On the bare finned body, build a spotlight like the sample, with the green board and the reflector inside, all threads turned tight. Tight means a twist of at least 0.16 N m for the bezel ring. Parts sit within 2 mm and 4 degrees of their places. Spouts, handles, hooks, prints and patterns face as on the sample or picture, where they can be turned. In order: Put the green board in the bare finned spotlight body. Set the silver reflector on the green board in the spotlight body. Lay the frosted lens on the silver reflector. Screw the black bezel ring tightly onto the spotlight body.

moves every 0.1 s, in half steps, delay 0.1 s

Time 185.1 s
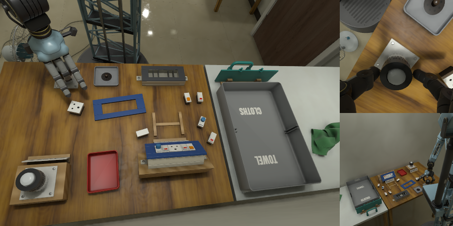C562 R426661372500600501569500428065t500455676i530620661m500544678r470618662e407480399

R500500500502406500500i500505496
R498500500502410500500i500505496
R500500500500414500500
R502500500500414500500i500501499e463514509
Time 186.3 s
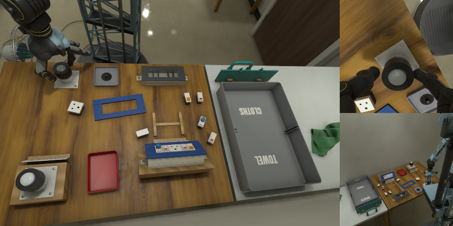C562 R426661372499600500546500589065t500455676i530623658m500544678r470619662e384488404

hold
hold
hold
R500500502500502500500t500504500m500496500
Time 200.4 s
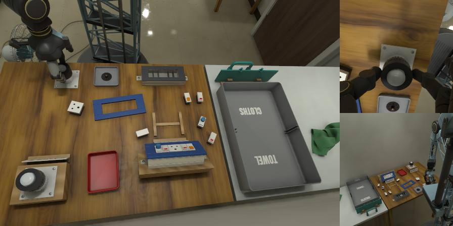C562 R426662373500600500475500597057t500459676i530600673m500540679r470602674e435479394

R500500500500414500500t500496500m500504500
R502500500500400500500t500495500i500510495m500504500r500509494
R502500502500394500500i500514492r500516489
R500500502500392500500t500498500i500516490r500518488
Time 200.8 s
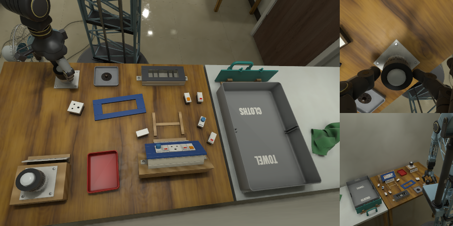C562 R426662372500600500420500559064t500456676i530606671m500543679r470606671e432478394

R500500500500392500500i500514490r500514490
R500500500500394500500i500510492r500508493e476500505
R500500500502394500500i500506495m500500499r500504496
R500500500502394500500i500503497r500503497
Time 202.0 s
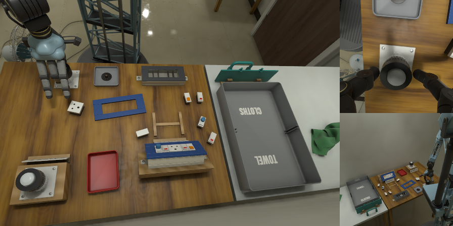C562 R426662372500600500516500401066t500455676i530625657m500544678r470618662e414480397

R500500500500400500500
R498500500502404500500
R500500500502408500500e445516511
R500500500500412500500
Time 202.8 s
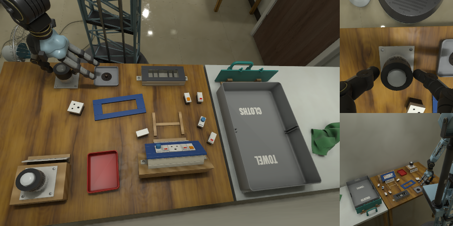C562 R426662372500600501599500512066t500455676i530625657m500544678r470619662e392486402

R502500502500414500500e471512506
R500500500500416500500
R500500500502420500500
R502500500502428500500
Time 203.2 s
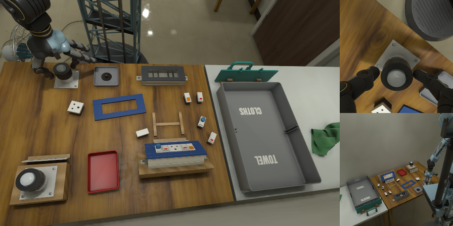C562 R426662372500600500572500570066t500455676i530625657m500544678r470619662e386488403

R502500500500446500500e483508505
R500500500500466500500
R500500502500484500500
hold
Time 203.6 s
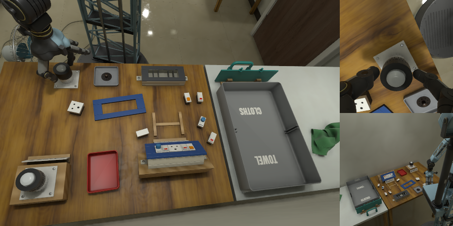C562 R426662373500600500542500591066t500455676i530625657m500544678r470619662e382490404

hold
hold
R500500500500502500500t500503500m500497500
R500500500500504500500t500505500m500495500
R500500500500506500500t500505500
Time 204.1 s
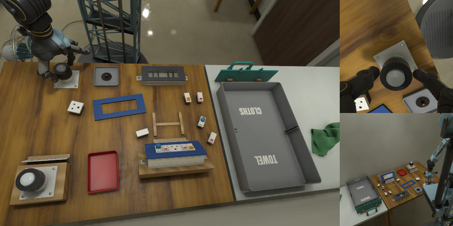C562 R427662373500600500542500591065t500455676i530625657m500543678r470619662e382490404

R500498500500508500500t500505500m500495500
R500498500500510500500t500506500m500495500
R498500500500514500500t500501500m500499500
R498500500500526500500t500509498i500497503m500487497r500504497
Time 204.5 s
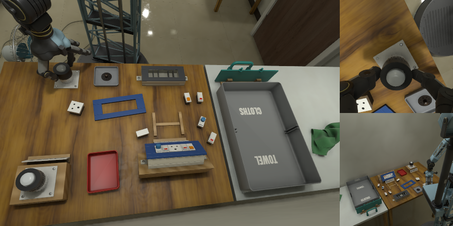C562 R427662373500600500547500588056t500459676i530625657m500538678r470619662e383490404

R500500500500538500500t500518495i500493506m500474492r500501500
R500500500500556500500t500524493i500493506m500464488r500496503
R498500500498570500500i500492506m500466489r500491507e516490497
R498498500498580500500i500492506r500492506
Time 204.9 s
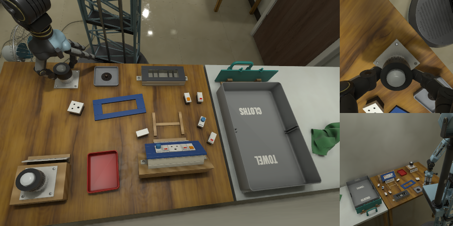C562 R426662372500600501566500575053t500461676i530620661m500537677r470620661e385488403

R498498500500584500500t500522494i500492506m500467490r500495503
R500498500500586500500t500521494i500492505m500468490r500498501
R500498500498586500500i500492505m500469491
R498498500498586500500t500520495i500492505r500503498e535486493
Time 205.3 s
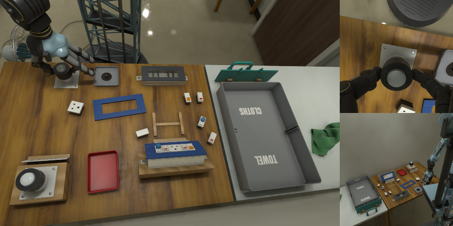C562 R426662372500600501597499524052t500462676i530611668m500537677r470607671e390486402

R498498500500588500500i500492505m500470491
R500498500500590500500
R500498500500592502500
R500498500500592502500e547486491
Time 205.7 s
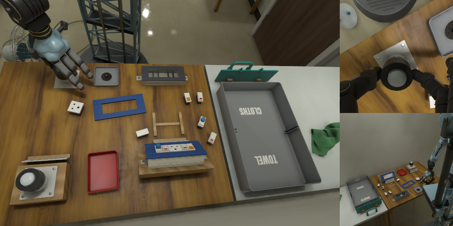C562 R426662373501600500587499451052t500462676i530601674m500537678r470604673e399483400

R500498500498596500500
R500498500498600500500
R502498498500602500500
R500498498500602500500
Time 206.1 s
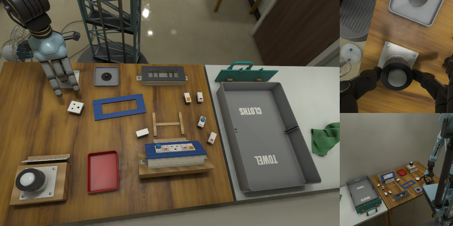C562 R426662373501600500532499405052t500462676i530599675m500537678r470605672e411480397

R502498498500604500500t500519495i500500499m500471492r500503498
R502498498500604500500
R502496498500602500500i500499500
R502496498500602500500i500496502
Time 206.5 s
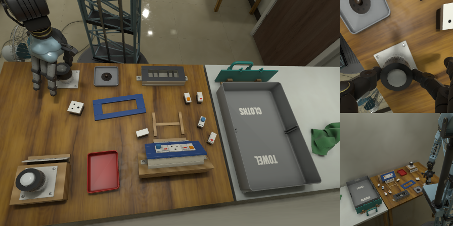C562 R426662373501600500455500411052t500461676i530599675m500537678r470605672e419479396

R502498498498602500500
R502498498498602500500
R502496498500604500500t500518495m500473492
R502498498500604500500
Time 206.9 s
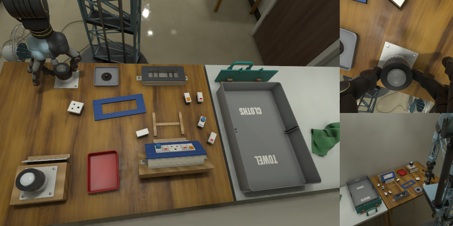C562 R426662373500600499405500468052t500461676i530595676m500537678r470605672e426479395

R500498498500602500500e514498499
R500496500500602500500
R500498500500596500500
R500498500500588500500
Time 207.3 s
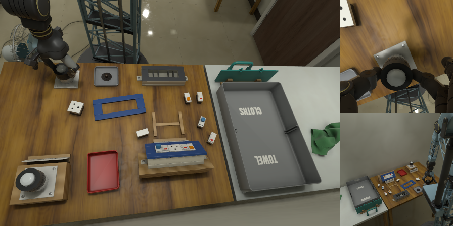C562 R426663373500600500407500536052t500461676i530595676m500537678r470605672e430479394

R500496500500578500500
R500496500500570500500
R502498502500562500500m500471491
R500498500500556500500
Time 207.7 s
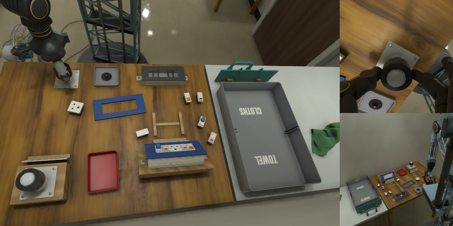C562 R426662372499600500451499587052t500461676i530595676m500537678r470605672e433479393

R500500502500550498500
R505500503500544498500
R500500502500530500500
R498500500500516500500
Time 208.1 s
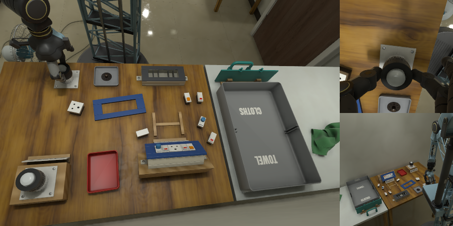C562 R426662373500600500485500599052t500461675i530595676m500537678r470605672e435479393

Rt500519495m500470491
hold
Rt500518496m500472492
R496498501t500508499m500487498r500501499
Rt500499500m500500501r500501500
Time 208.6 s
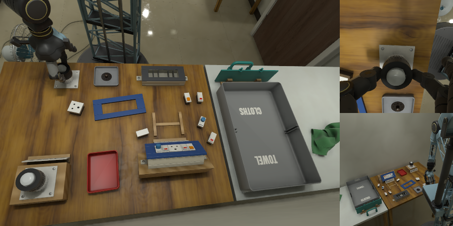C562 R426662373500600500490500599053t500461675i530595676m500537678r470605672e435479393

Rm500501500r500501500
R496498501
Rt500500499m500500499
Rt500499500i500502499m500501500r500501499
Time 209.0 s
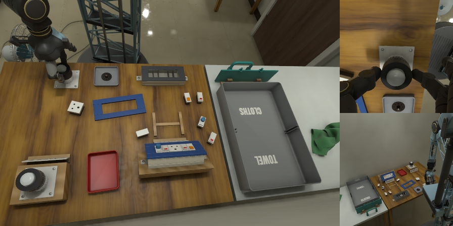C562 R426662373500600500492500600057t500459676i530595676m500539678r470605672e435479393

R500498500t500495500i500507497m500505500r500505497
Rt500490500i500517491m500509500r500512492
R500486500t500488500i500517490m500511500r500511493e502488512
R500470500t500488500i500513491m500511500r500514489e511476526
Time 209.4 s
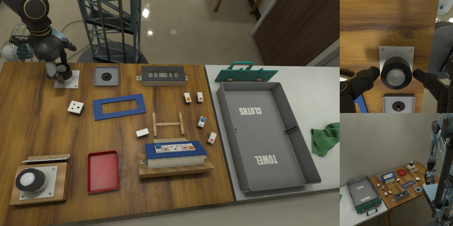C562 R426661373500600500492500600069t500453676i530607671m500545678r470609669e435479394

R500450502t500491500m500508500e525462544
R502436500i500514488m500505500r500509493e535454556
R500432500r500506495e536454562
R500434500r500504496e532458561
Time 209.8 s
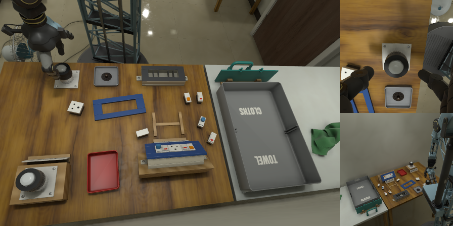C562 R426652373500600500492500600087t500443676i530613667m500554678r470620661e440471403

R500444500i500509492
R500458500i500505496
R500478500i500504496
R500492500i500501499
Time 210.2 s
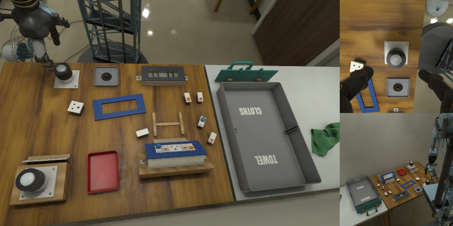C562 R426639373500600500492500600089t500442676i530624658m500555678r470624657e445463414

hold
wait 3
R500502500
hold
hold
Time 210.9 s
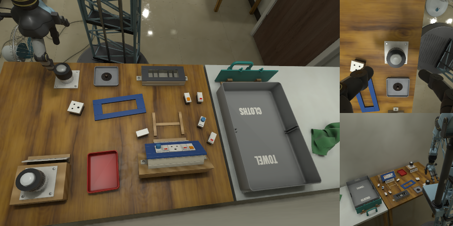C562 R426639373500600500492500600089t500442676i530625657m500555678r470624657e445463415

hold
hold
hold
hold
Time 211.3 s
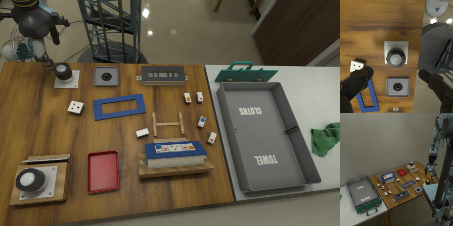C562 R426639373500600500492500600089t500442676i530625657m500555678r470624657e445463415

hold
hold
hold
hold
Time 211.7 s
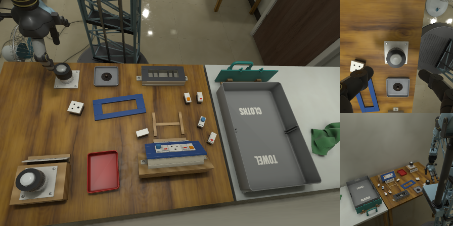C562 R426639373500600500492500600089t500442676i530625657m500555678r470624657e445463415

done
